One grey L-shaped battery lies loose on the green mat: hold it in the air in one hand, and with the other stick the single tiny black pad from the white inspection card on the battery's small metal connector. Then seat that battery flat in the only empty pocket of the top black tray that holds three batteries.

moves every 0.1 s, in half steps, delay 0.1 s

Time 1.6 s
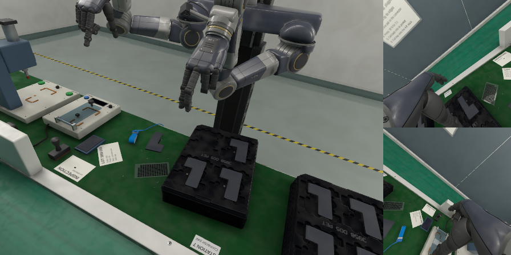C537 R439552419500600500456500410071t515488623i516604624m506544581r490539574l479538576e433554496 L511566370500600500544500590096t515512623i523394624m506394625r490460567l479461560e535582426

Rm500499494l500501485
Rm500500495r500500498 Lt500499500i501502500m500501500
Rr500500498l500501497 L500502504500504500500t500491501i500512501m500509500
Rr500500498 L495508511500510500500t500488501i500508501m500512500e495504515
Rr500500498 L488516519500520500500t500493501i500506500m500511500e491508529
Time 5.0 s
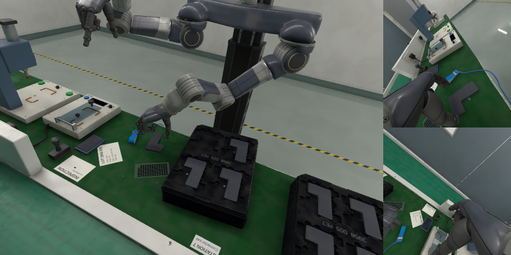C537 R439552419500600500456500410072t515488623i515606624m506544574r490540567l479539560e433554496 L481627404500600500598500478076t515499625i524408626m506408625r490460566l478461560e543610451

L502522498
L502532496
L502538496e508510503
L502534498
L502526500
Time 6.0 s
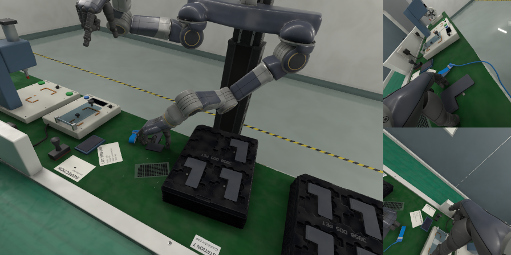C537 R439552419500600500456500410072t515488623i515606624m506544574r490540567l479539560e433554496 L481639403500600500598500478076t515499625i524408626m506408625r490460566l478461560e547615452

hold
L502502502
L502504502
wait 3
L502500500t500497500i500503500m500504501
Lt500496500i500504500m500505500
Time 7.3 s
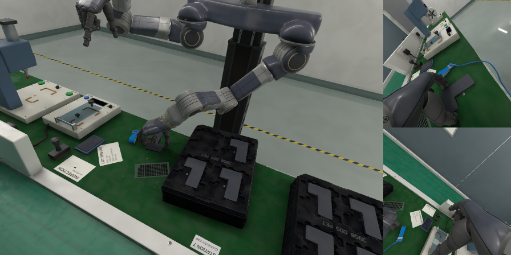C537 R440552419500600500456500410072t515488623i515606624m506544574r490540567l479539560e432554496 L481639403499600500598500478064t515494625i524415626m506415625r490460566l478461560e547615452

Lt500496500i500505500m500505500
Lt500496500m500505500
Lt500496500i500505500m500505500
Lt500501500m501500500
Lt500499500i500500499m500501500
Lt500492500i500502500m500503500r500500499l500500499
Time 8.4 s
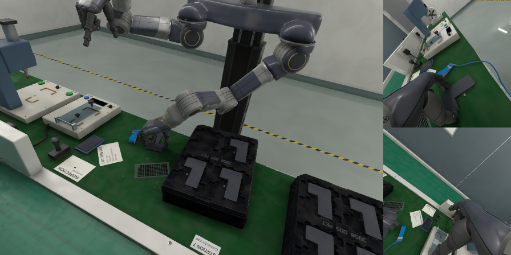C537 R439552419500600500456500410072t515488623i515606624m506544574r490540567l479539560e433554496 L481639404500600500598500478056t515491625i523419626m506420625r490459562l478460556e547615452

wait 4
L502500500
L502498500
L502496502
L502496502
L502494502t500493499i500504499m500504500
L502492500t500494499r500500499l501500499
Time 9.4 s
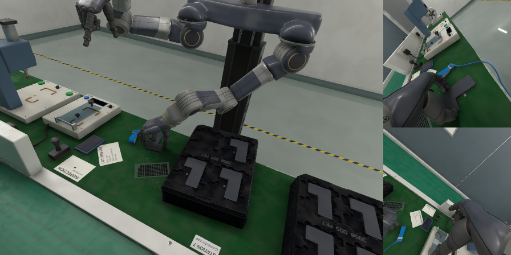C537 R439552419500600500456500410072t515488623i515606624m506544574r490540567l479539560e433554496 L481638404500600500598500478048t516485625i523422626m506422625r490459562l478460556e546614452

L502492500t500494499i500503499m500505499
Lt500493499i500502500r500499498l500500498
Lt500492499i500502500
Lt500491499i500502500m500507498r500499498
Lt501490499i500502500l500499499
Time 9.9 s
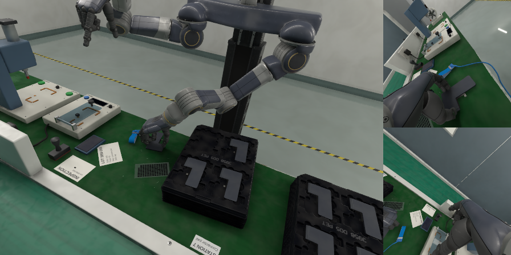C537 R439552419500600500456500410072t515488623i515606624m506544574r490540567l479539560e433554496 L481637403500600500598500478045t515484624i523427625m507421625r490458559l478460554e546614452

Lt501489499i500502500m500508498r500499498l500499498
Lt501488498i500502500m499509498
Lt501487498r499499498
Lt501488498
L502492504t500491499i500499500m500508498r500501501l501501501
L501484506t500497500i500496501m500505499r500502504l501501504
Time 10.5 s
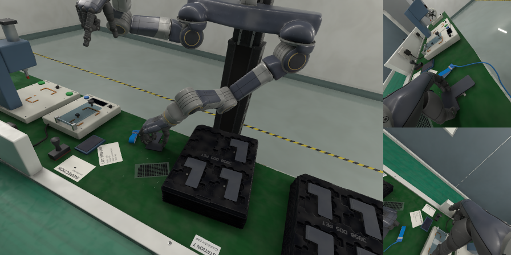C537 R439552419500600500456500410072t515488623i515606624m506544574r490540567l479539560e433554496 L481636404500600500598500478043t515483624i523429625m506420626r490457557l478459552e546614452

L497480514t500501500i501494501m501502500r500502507l501502507
L494480523502500502500r500501504
L496484522m500502500r500500502l500501504
L498490518500500502500i500499500r500500502
L499496510
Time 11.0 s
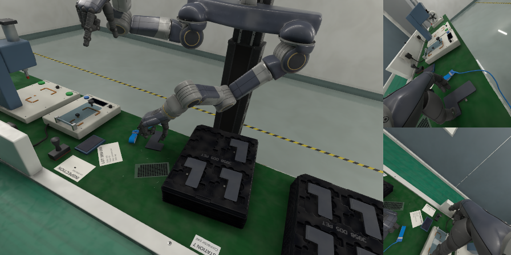C537 R439552419500600500456500410072t515488623i515606624m506544574r490540567l479539560e433554496 L479632408499600500597501478045t515483624i524423626m506423626r490459564l478461559e546613454

Lr500500502
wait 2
Lt500501500i500499500m500500499
Lt499507501i498492501m499510495
Lt499517501i495481501m499523480
Lt500524499i494477499m500530463
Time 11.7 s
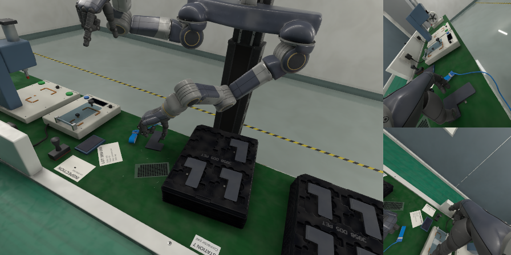C537 R439552419500600500456500410072t515488623i515606624m506544574r490540567l479539560e433554496 L479632409499600500597502478052t515491625i522413627m505436617r490459565l478461560e546614455

Lt501521498i494482497m501521459
Li496491497m501509472
Lt500505499m501501489
Lm500500496
hold
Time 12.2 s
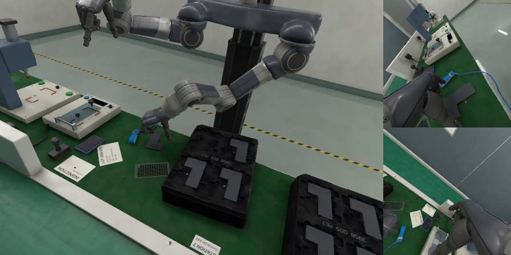C537 R439552419500600500456500410072t515488623i515606624m506544574r490540567l479539560e432554496 L479632409499600500597502478070t515512623i515397625m506456575r490459565l478461560e546614455

Lt500492502i500508501
L502502500t500488502i500512501
L502506500t500486501
L504506502t500489497i500504498
L504506502t500491492i500507489
L502504502t500490485i500510484
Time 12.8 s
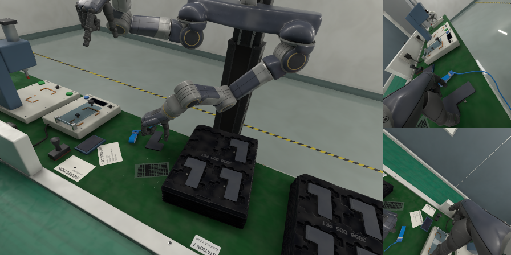C537 R439552419500600500456500410072t515488623i515606624m506544574r490540567l479539560e432554496 L479634409499600500597501478046t515495623i515411625m506456575r490459565l478461560e546614455

L502504500t501491485i501509484
L502506500t500496491i500503492
Lt500498498i500500501
L502502502t500493498i500505500m500500498r500500499l501499498
Lt500498500i500502499m500500499r500501500l501500500
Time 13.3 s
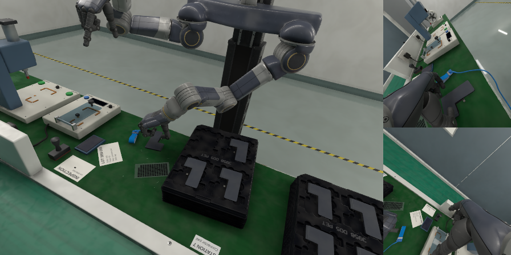C537 R439552419500600500456500410072t515488623i515606624m506544574r490540567l479539560e432554496 L479635408499600500597501478031t516485608i516421610m506456574r490459565l478461560e547615455

L502498502t500495499i501506497m500500498r500500499l500500498
Lt500502500i500498499m500500501r500500501l500500501
hold
Lt500503499
hold
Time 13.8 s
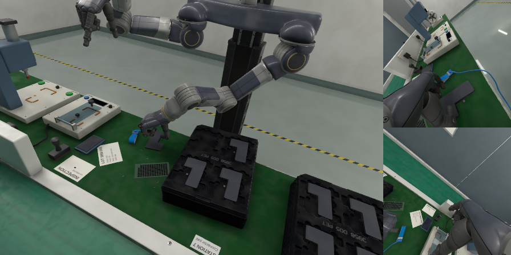C537 R439552419500600500456500410072t515488623i515606624m506544574r490540567l479539560e432554496 L479635409499600500597501478028t516483607i516423608m506456574r490460566l479461560e547615455

hold
L500508504
L499516508e501502510
L497522510
L497522508
L500522504
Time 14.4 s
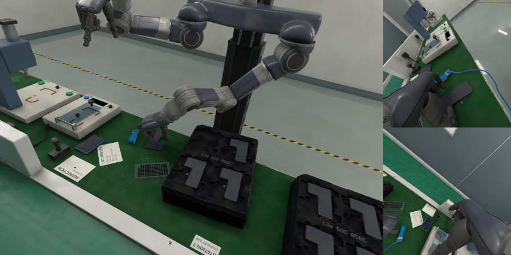C537 R439552419500600500456500410072t515488623i515606624m506544574r490540567l479539560e433554496 L478639410499600500597501478028t516483607i516423608m506456574r490460566l479461560e548616457

L502516502
L502512502
L502512500
hold
hold
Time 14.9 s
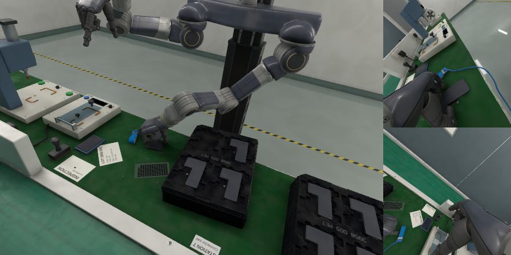C537 R439552419500600500456500410072t515488623i515606624m506544574r490540567l479539560e433554496 L478643410498600500597502478028t516483607i516423608m506456574r490460566l479461560e549617457

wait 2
L502502502
L502504502
Lt499501501
hold
Lt500502501
L502506500
hold
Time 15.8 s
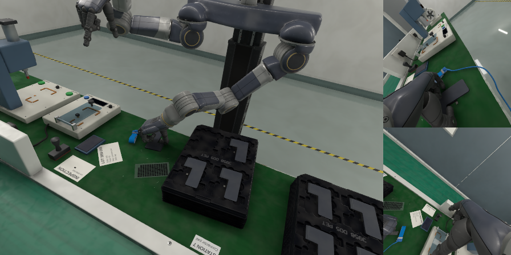C537 R440552419500600500456500410072t515488623i515606624m506544574r490540567l479539560e433554496 L478643410499600500598501478029t516484607i516423608m506456574r490460566l479461560e549617457

L502504500
L502502500t500495500i500504500
Lt501494499i501505500
Li501505500
L504500502t500497500i500505500
Lt499503500i500505500
Li500501500
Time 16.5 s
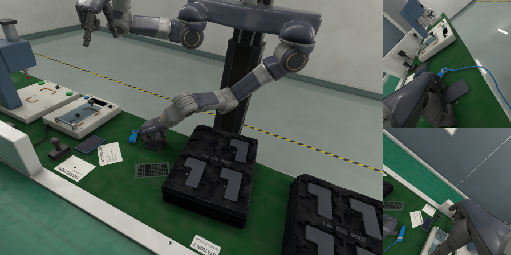C537 R439552419500600500456500410072t515488623i515606624m506544574r490540567l479539560e433554496 L478643410499600500598501478021t517478606i517429608m506456574r490460566l479461560e549617457

Lt500499499i500501499m500500499r500500499l500500499
Lt500496500i500503499m500500497r500500497l500500497
Ll501500497
Lt501496499i501504499m500500497r500500497
Lm500500497r500499497l501499498
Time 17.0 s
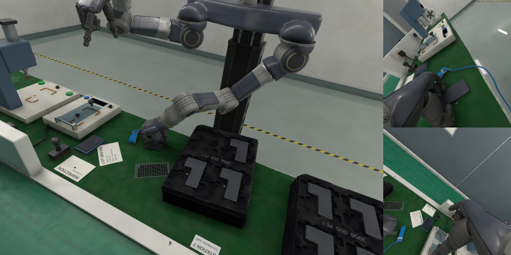C537 R440552419500600500456500410072t515488623i515606624m506544574r490540567l479539560e433554496 L478643410499600500598501478020t516479606i517430607m506456571r490460563l479461557e549617457

hold
Lt500498500m500500498
L500498502
L500490502
L500480502
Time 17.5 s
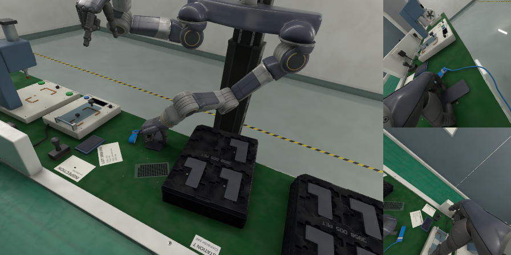C537 R439552419500600500456500410072t515488623i515606624m506544574r490540567l479539560e433554496 L478643410499600500597501478020t517478607i517430607m506456568r490459561l479460555e549617457

L502466500t500497499i500506499l500500499
L504458500t500496499r500500499
L502462500t500495498i501506498m500500499
L502472500t500494498i501506498m500499498r500499498l500499499
L502484500t500493497i501508497m500499498l500499498
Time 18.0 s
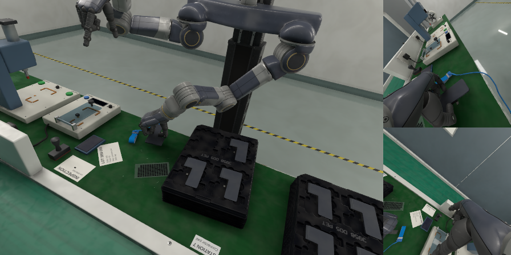C537 R439552419500600500456500410072t515488623i515606624m506544574r490540567l479539560e433554496 L478634410498600500598502478019t517478607i517431608m506456567r490459560l479459554e546614456

Lt500492497m500499497r500499498
hold
Lm500500498r500499498l500500498
hold
hold
R499506494500500502500t500508502i500492502e500498502 L504488498
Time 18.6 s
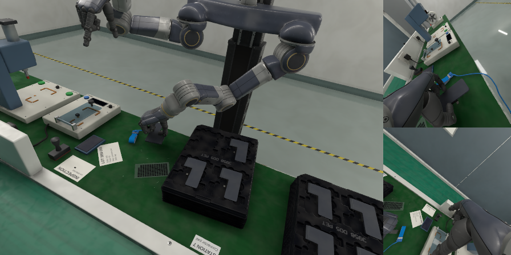C537 R439552419500600500456500410072t515488623i515606624m506544574r490540567l479539560e433554496 L478633410499600500597502478019t517477607i517431608m506455564r490457557l478459551e546614456

R497516488501500506500t500512502i500489502e501494506 L508476495
R496528480501500508500t500511501i500488501e501494508 L509462489
R493538473503500510500t500509498i500489494e500502500 L513452485
R488550465503500514500t500509493i500490490e499514488 L516440478
R488560457504500518500t500511487i501488483e498522482 L519436470500502500500
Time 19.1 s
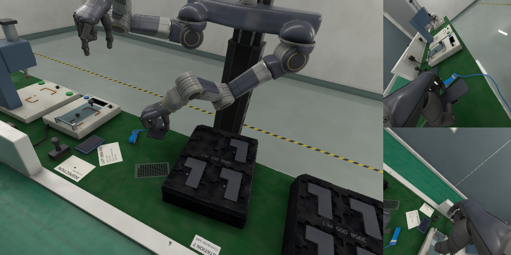C537 R436561413492600503456499410044t515505623i515585620m506544574r490540567l479539560e432555496 L480623407498600500597502478019t517477607i517431608m506455563r490457556l478459551e542609452

R485570449504500520500t501511484i501490487e500524476 L526444457498508500500
R483576445504502520500t501512488i501490493e501526470 L535458444496516500500
R480578444504502522500t501512494i501490499e502538462 L537476432496520500500
R480578444504500524500t500510498i501488500 L539492426496522502500
R480580444504500522500t501509500i501493500 L541500428494524503500
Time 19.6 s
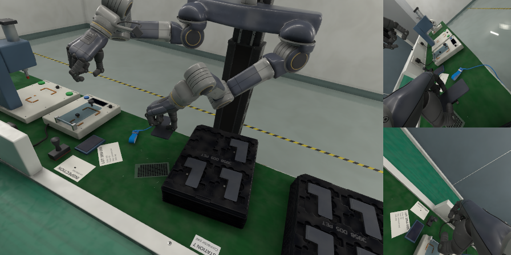C537 R430582398473596507456495410017t517524606i517567608m506544574r490540567l479539560e433563487 L489613390497600498593502464019t517477607i517431608m506455563r490457556l478459551e539602438

R480580444504502522500t501506500i501495500 L539500432494522503500
R483578447504502520500t501504500 L532496443496518502500e505478447
R483578451504502518500t499498499i500497499r500500499e512524461 L527498453496516502500
R484576459501502514500t500505497i502489495m500500498r500500497l500500498 L521498466496512500500
R486572465501500510500t500502500i500499500m501500500r500500499l500499500 L516498478498508500500
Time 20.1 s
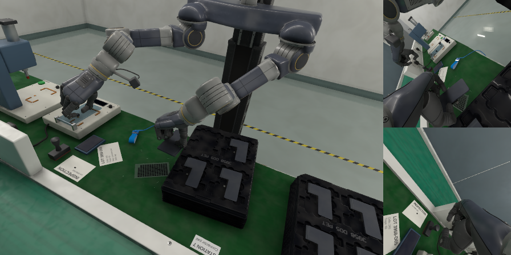C537 R424604384457590512456491411007t517530605i519559606m506544574r490540565l479539559e436570477 L497614375495600494586501449019t517477607i517431608m506455563r490457556l478459551e542597425

R489570469501500506500t500503501m500500501r500500501l500500501 L509498489
R489568473501500506500l500500501 L504498498
R490564477e512526481
R492562481e512522481
R492560483e514526481
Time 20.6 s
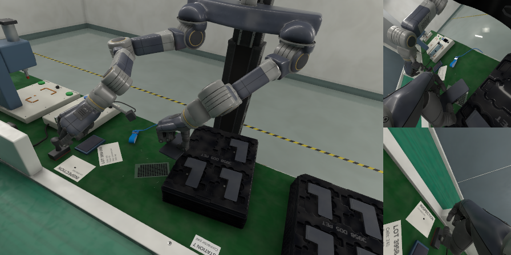C537 R421623376454588513457490410005t517533606i518561608m506544574r490540566l479539560e440578471 L498614374495600494585501447019t517477607i517431608m506455563r490457556l478459551e542597423

R494558482e515526484
R494552484
R495544486
R497534492
R499522494
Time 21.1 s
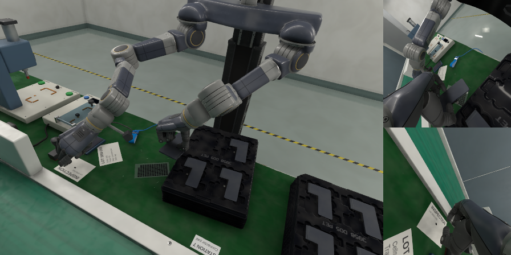C537 R418637372454588513457490410005t517533606i518561608m506544575r490540566l479539560e443585467 L498614374495600494585501447019t517477607i517431608m506455563r490457556l478459551e542597423

R502510498 L502498502
hold
hold
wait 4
R504496502
hold
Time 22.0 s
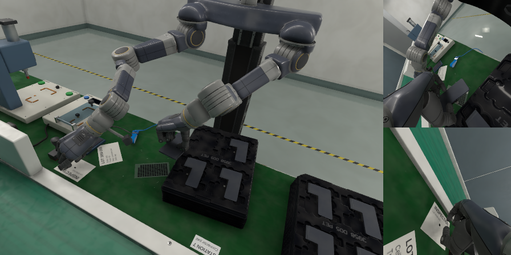C537 R419638372454588512457490410005t517533606i518561608m506544575r490540566l479539560e444585467 L498614374495600494585501447019t517477607i517431608m506455563r490457556l478459551e542597423

hold
hold
R500506500
R500514500
R502516502
R502512502
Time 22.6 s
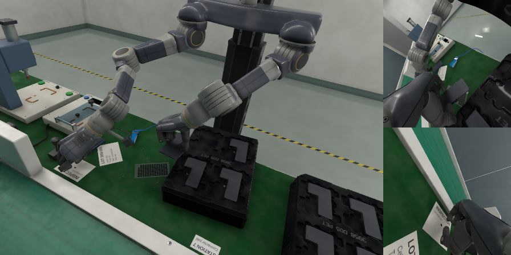C537 R418640371454588512457490410005t517533606i518561608m506544575r490540566l479539560e444587467 L498614374495600494585501447019t517477607i517431608m506455563r490457556l478459551e542597423

R502508502
R502506500
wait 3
Rt501499500
hold
hold
Rt500505500i500495500
hold
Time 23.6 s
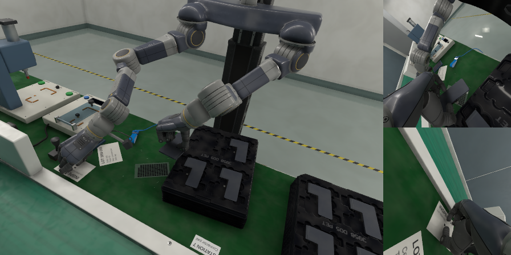C537 R418642371454588512457490410005t517532606i518561608m506544575r490540566l479539560e444587467 L498614374495600494585501447019t517477607i517431608m506455563r490457556l478459551e542597423

Ri500495500
Ri500495500
R502498502i501495500
Rt500501500i501495499
Rt500502500
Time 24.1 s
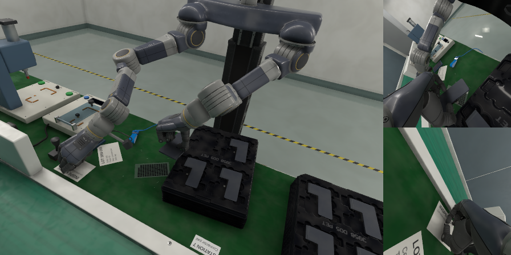C537 R418642371454588512457490410000t517537606i519553608m506543574r490540566l479539560e444587467 L498614374495600494585501447019t517477607i517431608m506455563r490457556l478459551e542597423

Rt500504500
Rt500504500i499500500
Rt500504500
Rt501501499i501497499m500500499r500500499
Rt501501498m500500497r500500497l500500498
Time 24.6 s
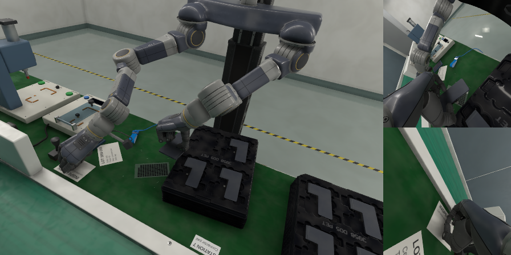C537 R418642371454588512457490410000t517540606i520552608m506544573r490540565l478539559e444587467 L498614374495600494585501447019t517477607i517431608m506455563r490457556l478459551e542597423

Rt501502498i501496498l501500497
Rm500500497r500500497
Rm500500497r500500497l501500498
Rm500500497r500500497l500500498
Rt500502499m500500497r500501498l500501498
R502496502
Rr500501499
R502494502i500498499
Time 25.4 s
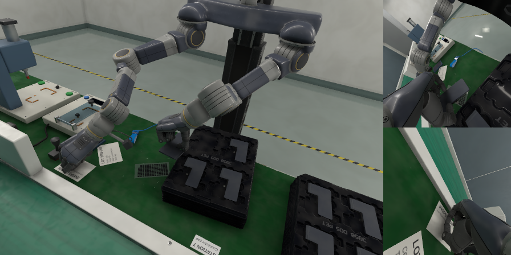C537 R418642371454588512457490410000t517540606i520551608m506544567r490541560l479540555e444587467 L498614374495600494585501447019t517477607i517431608m506455563r490457556l478459551e542597423

Rm500500501r500501500
R502494500t500501499
hold
hold
hold
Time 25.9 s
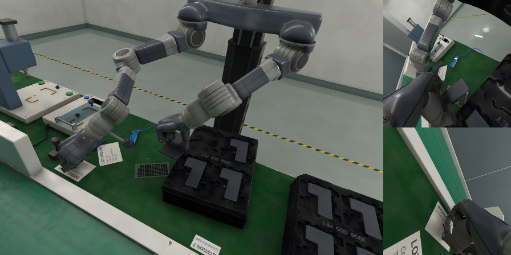C537 R418641371454588512457490410000t517539606i519551607m506544568r490541560l479540555e444587467 L498614374495600494585501447019t517477607i517431608m506455563r490457556l478459551e542597423

Ri500500499l500500501
Rt500498500i499504500m500500502r500500502l500500502
Rt500493501i499509500m500499504l501498503
Rt501492502i499510501m500499504l500498503
Rt500495500m500500503r500500502
Rl500500502
R502498502502502500500i500500499m500501502r499500502
